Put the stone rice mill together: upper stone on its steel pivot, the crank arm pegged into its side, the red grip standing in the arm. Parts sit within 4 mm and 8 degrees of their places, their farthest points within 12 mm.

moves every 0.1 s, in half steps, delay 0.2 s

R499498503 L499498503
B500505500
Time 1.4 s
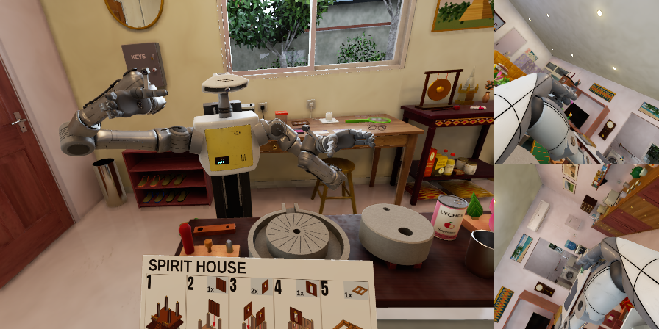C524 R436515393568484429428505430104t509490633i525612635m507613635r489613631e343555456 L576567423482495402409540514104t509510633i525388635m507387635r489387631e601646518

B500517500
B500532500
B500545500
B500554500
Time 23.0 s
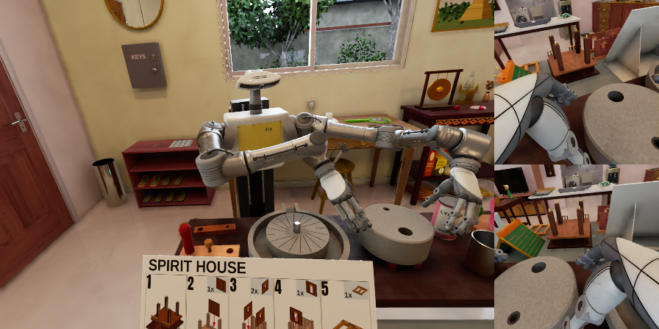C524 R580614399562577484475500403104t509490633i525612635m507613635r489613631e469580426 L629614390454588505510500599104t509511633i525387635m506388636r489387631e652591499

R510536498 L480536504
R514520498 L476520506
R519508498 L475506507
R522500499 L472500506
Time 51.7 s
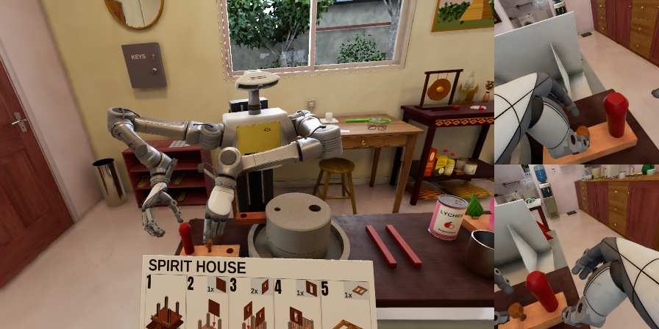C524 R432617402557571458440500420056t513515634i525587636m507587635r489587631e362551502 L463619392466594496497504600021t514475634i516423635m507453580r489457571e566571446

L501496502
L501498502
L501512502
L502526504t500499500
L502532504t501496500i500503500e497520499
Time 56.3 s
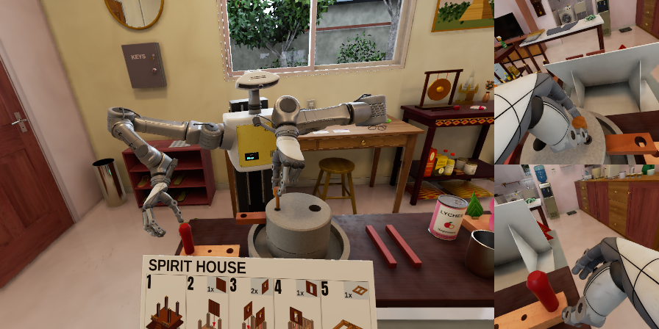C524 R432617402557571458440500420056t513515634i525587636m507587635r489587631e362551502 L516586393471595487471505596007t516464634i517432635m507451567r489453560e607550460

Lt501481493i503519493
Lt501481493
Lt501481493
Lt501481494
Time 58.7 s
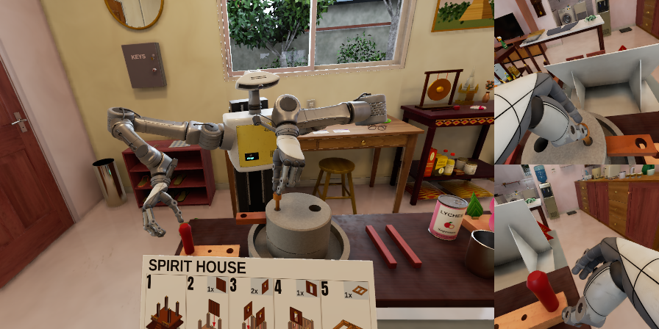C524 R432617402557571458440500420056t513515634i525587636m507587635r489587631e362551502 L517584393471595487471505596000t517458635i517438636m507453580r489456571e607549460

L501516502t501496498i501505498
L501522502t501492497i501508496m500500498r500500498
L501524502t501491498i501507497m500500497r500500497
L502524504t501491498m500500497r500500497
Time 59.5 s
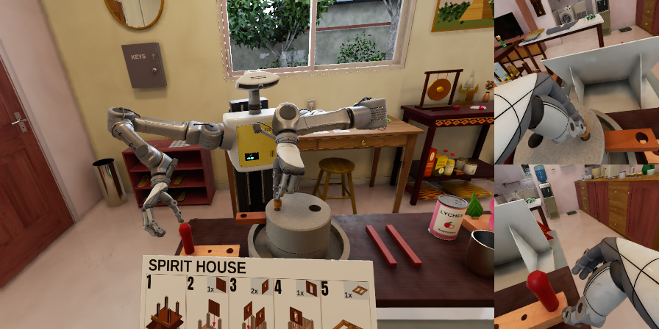C524 R432617402557571458440500420056t513515634i525587636m507587635r489587631e362551502 L517590393471595486472505596000t518455634i518443635m507453576r489456567e607552459

L503524501t501486495i502512496
L503524501t502485494i502512495m500499498r500500498
L503522501t502483494i502513495m500499498
L502524499t502482493i502514494r500499498
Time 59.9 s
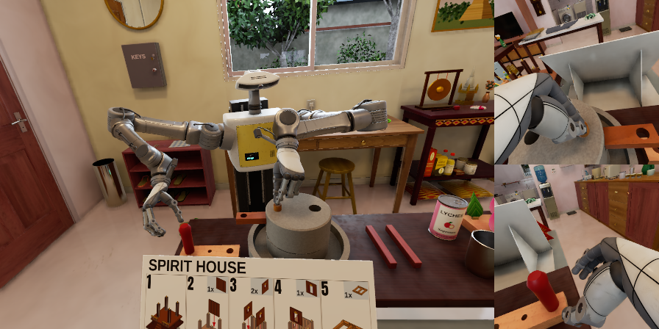C524 R432616402557571457440500420056t513515634i525587636m507587635r489587631e362551502 L517593393471595486472506596000t517456635i519445635m507452572r489455564e608555459

Lt502481493m500500498
Lt502479492i503515493
Lt502478491i503516492m500500498r500500499
R502500499 L503518501t502480492i503515493m500500499
R505502496 L502502499t500493496i499504497m500501503r500501502
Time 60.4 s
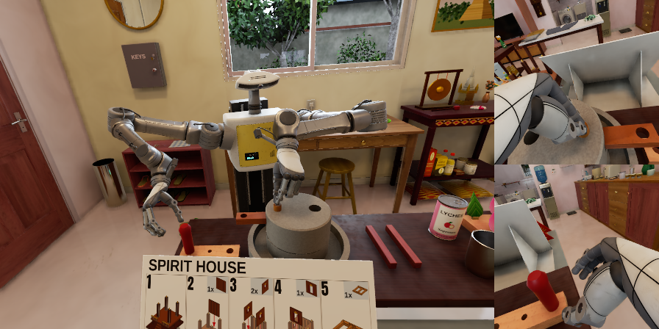C524 R432616403557571458440500420056t513515634i525587636m507587635r489587631e362551501 L517594393470594486472506596000t517456635i520446635m507452570r489454562e608555459

R510502493 L510486502501500502500t498513500i497485501m500500506r500502507
R515502494 L531474511499502507500t496522500i497474501m499499508r500502509
R519502494 L558470528498504512500t497522500i498476501m500500503
R523504492 L585478540498504516500t498513500m500500502e594510556
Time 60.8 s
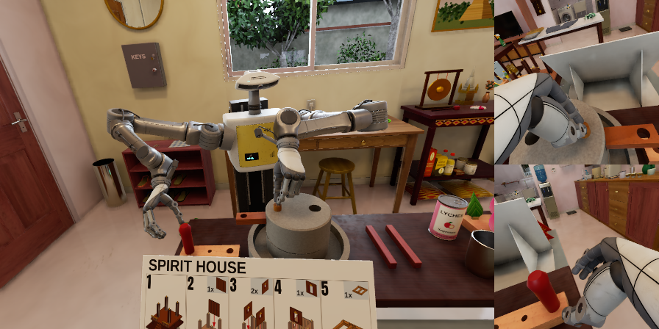C524 R433618401557571458440501420056t513515634i525587636m507587635r489587631e362552499 L519591393469594486472504596009t516467634i518432635m507452575r489456569e611554460

R523506488 L600490544497506519500m500500502e608520573
R522508486 L607500546498506520500m500501504e610524588
R522508486 L607502546500506520500e602526595
R519504488 L605502546499506518500e595524605
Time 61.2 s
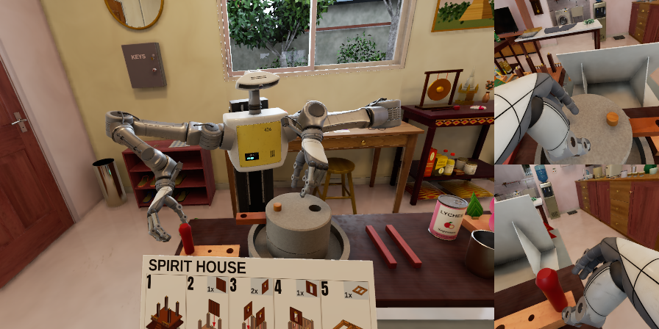C524 R439620397557571458440500420056t513515634i525587636m507587635r489587631e363555493 L541589403455588486475503597028t514480634i517418635m507453580r489457571e633558476

R518504490 L604502545499506518500
R516502491 L604502545499506518500
R518502490 L604502545499506518500
R516502491 L601504543498506516500
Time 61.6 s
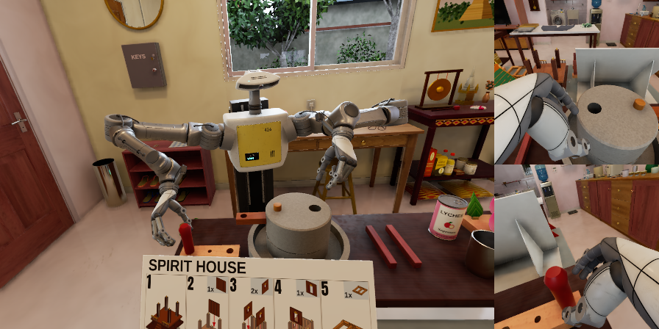C524 R442621395557571458440500420056t513515634i525587636m507587635r489587631e365557488 L559589411445582487479501598028t514480634i517418635m507453580r489457571e651562500

R514502492t500503500i500498500m500497500r500498500 L590504537498506516500
R510500493t501505500i500495500m500495500r500495500 L567502530498504512500
R508500494t501505500i500495500m500495500 L544500520501502506500
Rt501504500i500495500m500495500r500495500 L519498509502502504500
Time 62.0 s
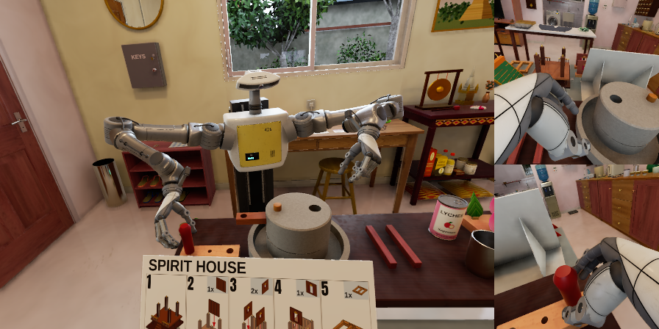C524 R445621393557571458440500420049t513518634i525583636m507583635r489584631e366558484 L579590420435575488482501598028t514480634i517418635m507453580r489457571e659561523

Rt501504500i500494500m500495500r500495500 L505500502501500502500
R499500503i500494500m500495500r500496500
Rt501504500i500494500m500495500r500496500
Rt501504500i500494500m500495500r500496500
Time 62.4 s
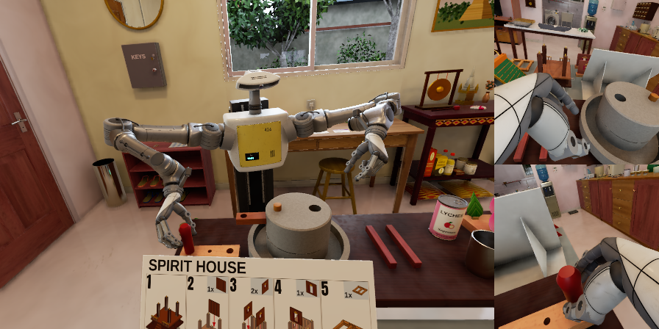C524 R445622392557571458440500420038t514523634i525576636m506577635r489578631e366559483 L580590420434574488483500598028t514480634i517418635m507453580r489457571e659560526

Rt501504500i500494500m500495500r500496500 L499498503
Rt501504500i500494500m500495500r500496500 L497500503
Rt500499500i500499500m500495500r500496500
Rt500503500i500497499m500499500r500495500
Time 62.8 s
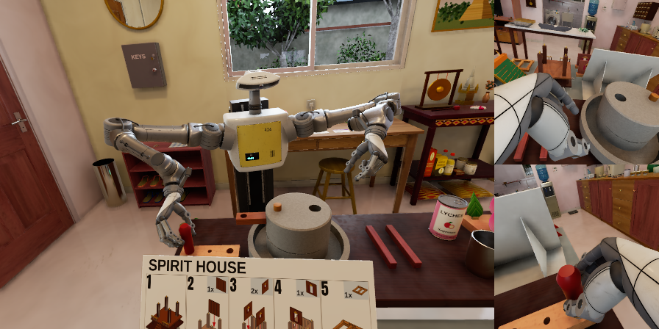C524 R445621392557571458440500420030t514525634i525571636m506571636r489573631e366559483 L580590420434574488483500598028t514480634i517418635m507453580r489457571e659560526

Rt501509498i500495498m500499499r500493500
Rt501514497i499493498m500499499
R501498502t501515497i499492498m500497499
R501486502t501514497i499491498m500495498r500498500
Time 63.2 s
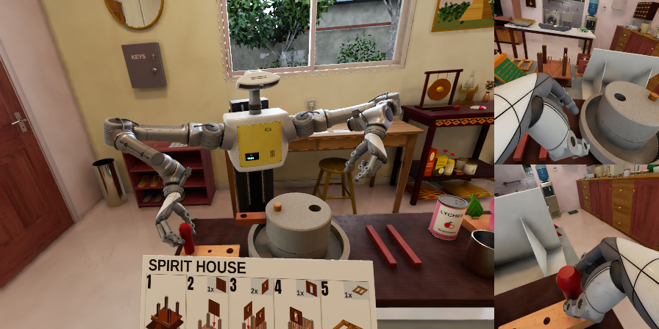C524 R445622393557571458440500420029t515526634i525571636m507572636r489566631e366559483 L580590420434574488483500598028t514480634i517418635m507453580r489457571e659560526

R501472502t501513497
R501456502t501513497
R503446503500498500500t501513497m500496499
R520436502500492500500t501513497
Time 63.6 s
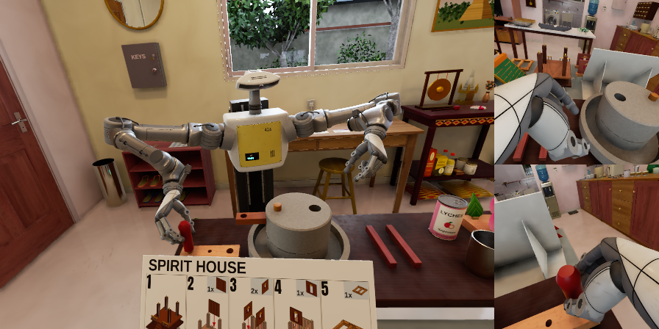C524 R445617392556571458440500420028t515526634i525570636m507571635r489564631e366557485 L580590420434574488483500598028t514480634i517418635m507453580r489457571e659560526

R542430502500488500500t501513497
R561428500500486500500t501513497e516486471
R572430501499486498500t501513497
R580432503497484499500t501513497
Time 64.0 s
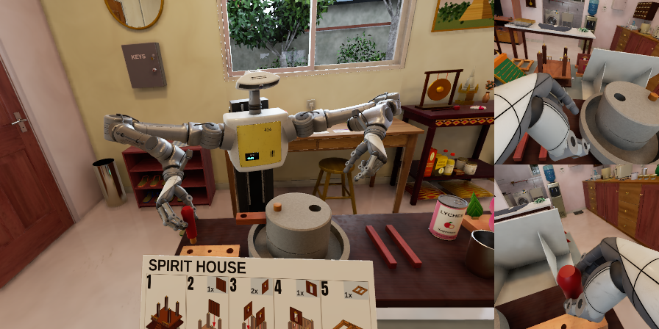C524 R453603393559571462446500416028t515526634i525570636m507571635r489564631e367554483 L580590420434574488483500598028t514480634i517418635m507453580r489457571e659560526

R582436504500484500500t501513497
R584438503500484500500
R586440502499484498500
R586448502499484498500e543488442
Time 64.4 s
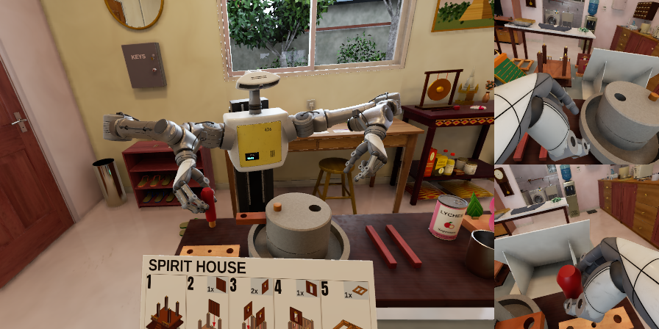C524 R471589393563571469455500410028t515526634i525570636m507571635r489564631e374552473 L580590420434574488483500598028t514480634i517418635m507453580r489457571e659560526

R581458502500484500500e542486447
R563482504498486501500
R536508502499488498500
R514514503499492498500
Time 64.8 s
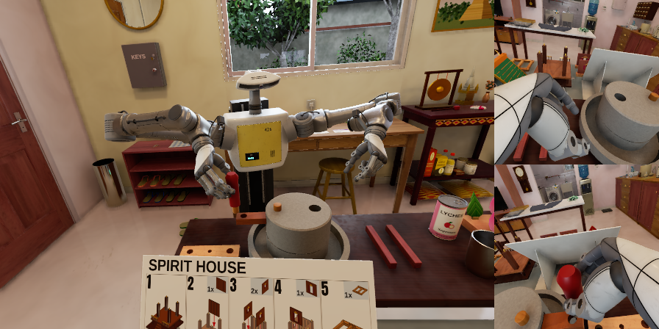C524 R488581394566571476466500406028t515526634i525570636m507571635r489564631e382550462 L580590420434574488483500598028t514480634i517418635m507453580r489457571e659560526

R503508503
hold
R499498503
hold
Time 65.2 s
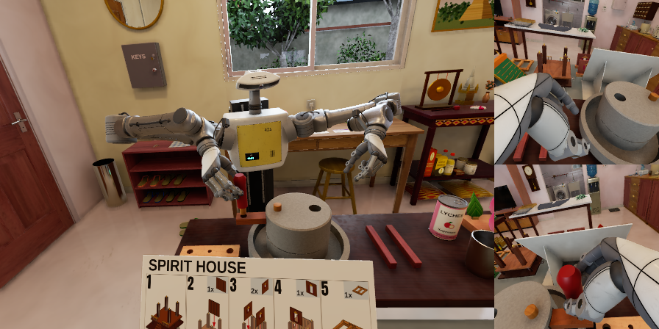C524 R490583394567571478469500405028t515526634i525570636m507571635r489564631e383551460 L580590420434574488483500598028t514480634i517418635m507453580r489457571e659560526

R501502502
R503506501503500501500
R503508501503500503500
R501508502
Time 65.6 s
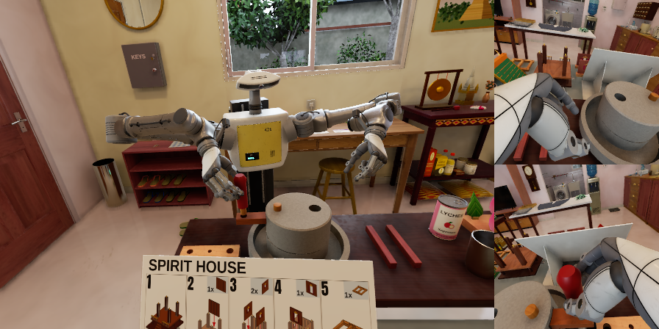C524 R490584394567571479469501405028t515526634i525570636m507571635r489564631e383551460 L580590420434574488483500598028t514480634i517418635m507453580r489457571e659560526

R499510503
R497510503
R497508503
R499508503
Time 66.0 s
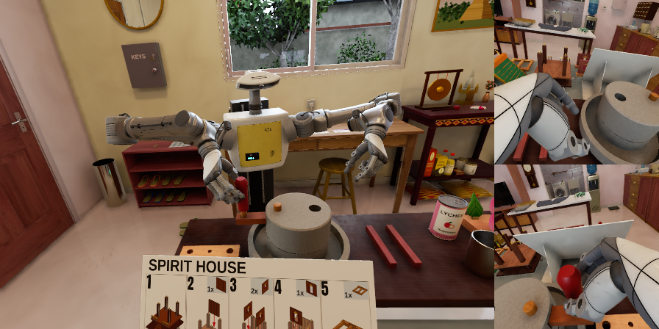C524 R490587394566572479469501405028t515526634i525570636m507571635r489564631e383552459 L580590420434574488483500598028t514480634i517418635m507453580r489457571e659560526

R501508502
R501508502
R499508503
R499510503
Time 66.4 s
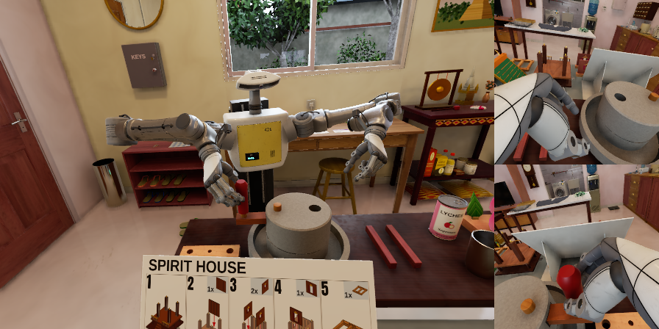C524 R490589394566572479469501405028t515526634i525570636m507571635r489564631e383553459 L580590420434574488483500598028t514480634i517418635m507453580r489457571e659560526

R498510501
R498508501
R499508503
R499508503
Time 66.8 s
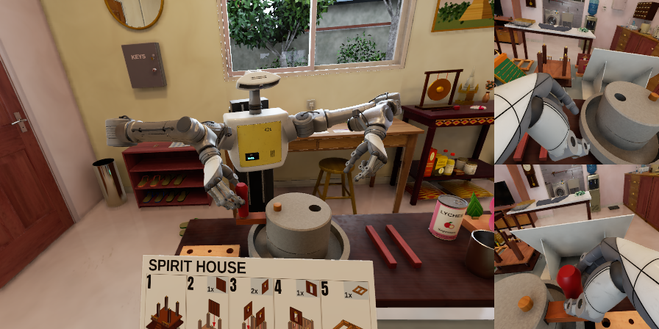C524 R490591393566572479469501405028t515526634i525570636m507571635r489564631e383554459 L580590420434574488483500598028t514480634i517418635m507453580r489457571e659560526

R499506503
hold
hold
R501500502
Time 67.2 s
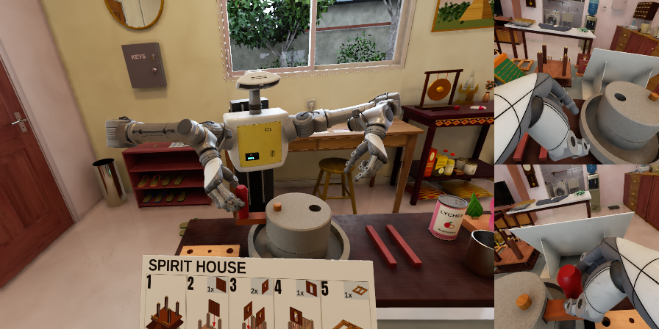C524 R490592394566572479469501405028t515527634i525570636m507571635r489564631e383554459 L580590420434574488483500598028t514480634i517418635m507453580r489457571e659560526

hold
Rt501507499i499495499m500497499
Rt500501500i500499500m500499500
Rt500499500i500501500m500501500r500501500
hold
Rt500499500i500501500m500501500r500502500
Ri500501500m500501500r500502500
Rt499496500i500504500m500505500r500505500
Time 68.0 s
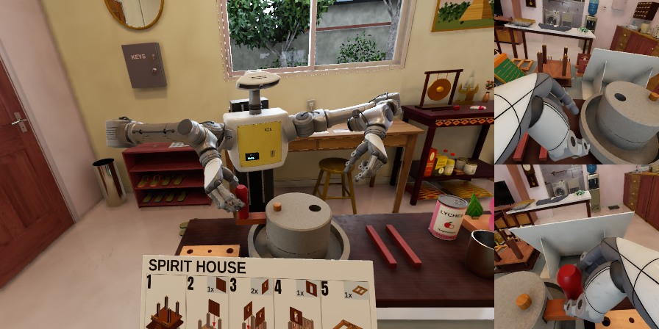C524 R490593393566572479469501405032t514524634i525572636m507573636r489566631e383554459 L580590420434574488483500598028t514480634i517418635m507453580r489457571e659560526

Ri500507500m500506500r500508500
Rt500498500m500504500r500511500
Rt500501500
Rr500505500
Ri499499499
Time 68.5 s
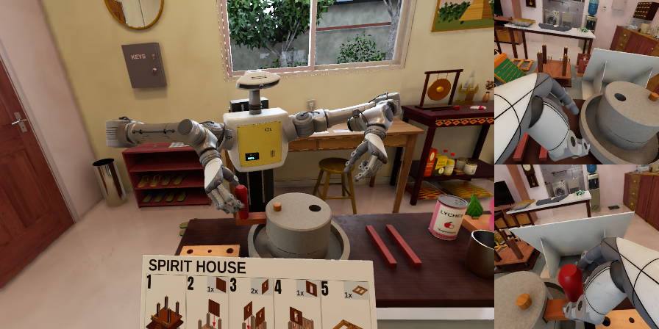C524 R490593394566572479469501405041t514521634i525579636m507579636r489576631e383554459 L580590420434574488483500598028t514480634i517418635m507453580r489457571e659560526

R493496505t500499500i499501500m500502500r500503500
R482490508t499495500i500505500m500506500r500506500
R470484511t499492500i500509500m500509500r500508500
R462480514t498490500i500510500m500510500r500510500
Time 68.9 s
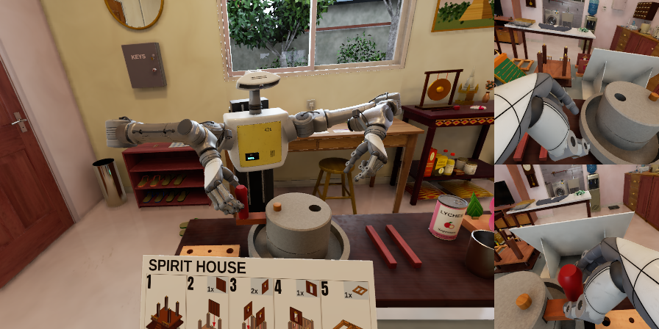C524 R489592394566572479469501405044t514521634i525581636m507581636r489582631e382554460 L580590420434574488483500598028t514480634i517418635m507453580r489457571e659560526

R455472517t498489500i500511500m500510500r500510500
R446460521499500498500t499491500i500509500m500508500r500509500
R434450524
R429446526
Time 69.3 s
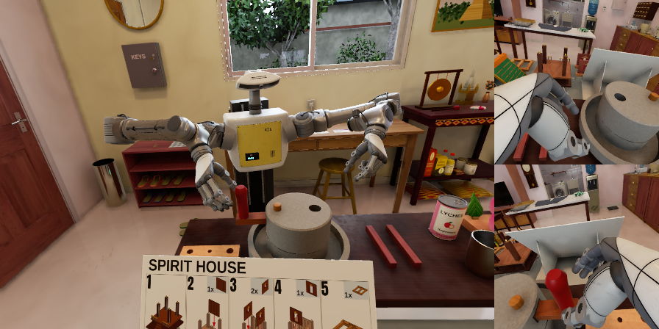C524 R481587397566572479469501405067t512509634i525593636m507593636r489593631e375552470 L580590420434574488483500598028t514480634i517418635m507453580r489457571e659560526

R432452525497500499500
R449464518
R470478511
R487490506
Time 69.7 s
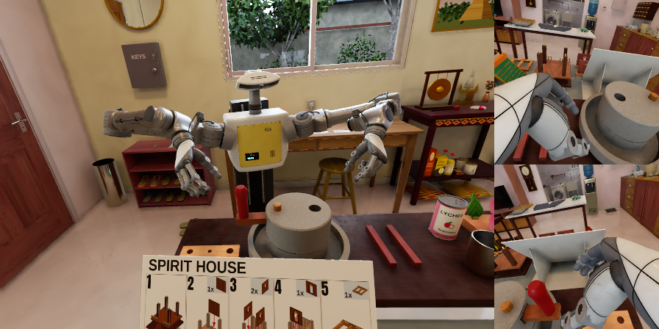C524 R467577401567571478469500405074t511506634i525596636m507596636r488597631e368549485 L580590420434574488483500598028t514480634i517418635m507453580r489457571e659560526

hold
R501498502
hold
hold
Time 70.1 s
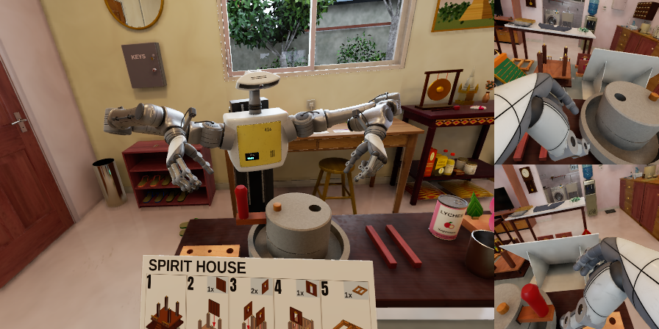C524 R464575402567571478469500405074t511506634i525596636m507596636r488597631e367549487 L580590420434574488483500598028t514480634i517418635m507453580r489457571e659560526

hold
hold
hold
hold
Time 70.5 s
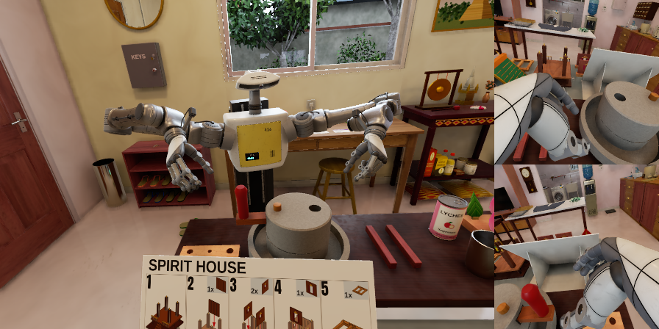C524 R464575402567571478469500405074t511506634i525596636m507596636r488597631e367549487 L580590420434574488483500598028t514480634i517418635m507453580r489457571e659560526

hold
hold
hold
hold
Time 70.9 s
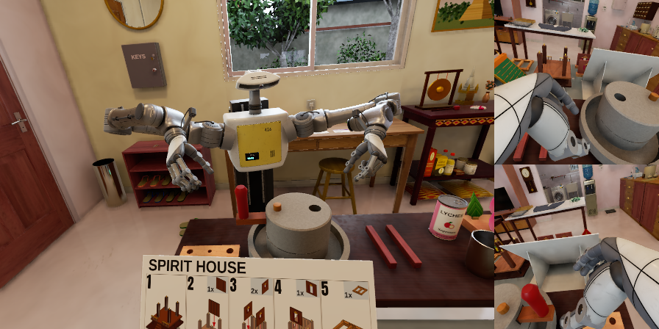C524 R464575402567571478469500405074t511506634i525596636m507596636r488597631e367549487 L580590420434574488483500598028t514480634i517418635m507453580r489457571e659560526

done
